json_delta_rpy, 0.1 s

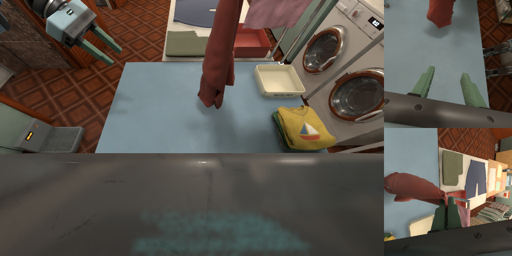R 544 -101 1275, 67 20 -71, 68 21 70, 3. L 535 236 1075, -10 -62 -77, -99 16 0, 50. Base. Head 0 63. Camera 165 0 1317, 45 0 -89, 0 -100 0

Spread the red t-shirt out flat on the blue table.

{"right": {"position": {"x": -2.0, "y": 0.9, "z": 0.0}, "rotation": {"roll": 0.2, "pitch": 0.0, "yaw": 3.0}, "grip": 0.00}, "left": {"position": {"x": 0.1, "y": -3.0, "z": 1.0}, "rotation": {"roll": -0.6, "pitch": 0.0, "yaw": -0.6}}}
